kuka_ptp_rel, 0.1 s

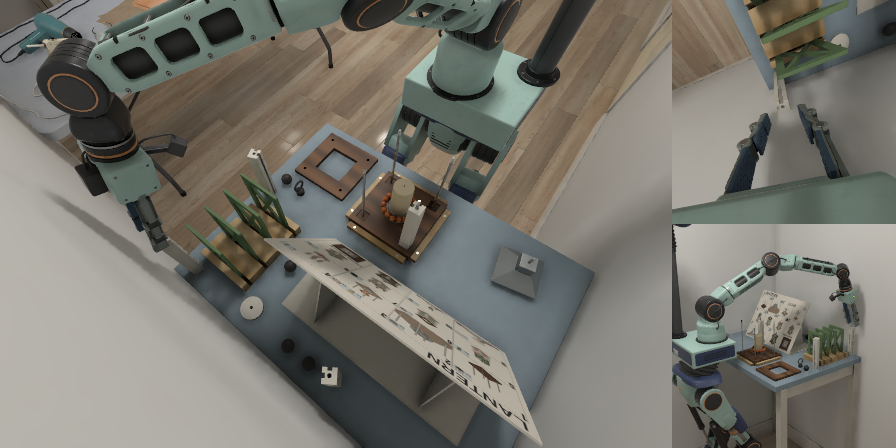R joints 3 57 -42 55 45 64 -35, 718 -244 197, 30 -3 -95, 10 100 0, 50. Torso joints 374. Base. Camera 692 203 698, -33 -33 -88, -63 78 -6

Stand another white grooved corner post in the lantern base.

PTP_REL {A1 -0.13, A2 0.56, A3 0.72, A4 1.69, A5 0.37, A6 -2.08, A7 -0.92}
